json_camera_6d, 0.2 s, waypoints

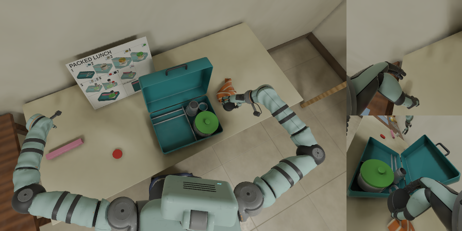R 300 -54 964, -5 32 95, -94 -32 6, 53, tips 13 9 105, 17 75 107, 3 74 105. L -636 41 929, -4 31 95, 90 42 -10, 60, tips 12 -3 105, 18 -75 106, 3 -75 106. Base. Camera 1823, 5 -32 -95
{"right": {"position": [0.300, -0.054, 0.964], "rotation": [-0.324, 0.890, -0.320, -0.945, -0.322, 0.062], "gripper": 0.053, "thumb": [0.013, 0.009, 0.105], "index": [0.017, 0.075, 0.107], "middle": [0.003, 0.074, 0.105]}, "left": {"position": [-0.636, 0.041, 0.929], "rotation": [0.431, -0.851, 0.299, 0.902, 0.420, -0.102], "gripper": 0.060, "thumb": [0.012, -0.003, 0.105], "index": [0.018, -0.075, 0.106], "middle": [0.003, -0.075, 0.106]}, "base": [0.000, 0.000, 0.000]}

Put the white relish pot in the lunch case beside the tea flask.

{"right": {"position": [0.300, -0.054, 0.964], "rotation": [-0.324, 0.890, -0.319, -0.945, -0.322, 0.062], "gripper": 0.038, "thumb": [0.013, 0.040, 0.097], "index": [0.016, 0.061, 0.107], "middle": [0.004, 0.056, 0.102]}, "left": {"position": [-0.680, 0.064, 0.918], "rotation": [0.293, -0.904, 0.311, 0.955, 0.291, -0.052], "gripper": 0.060, "thumb": [0.013, -0.003, 0.105], "index": [0.018, -0.076, 0.106], "middle": [0.003, -0.075, 0.106]}, "base": [0.000, 0.000, 0.000]}
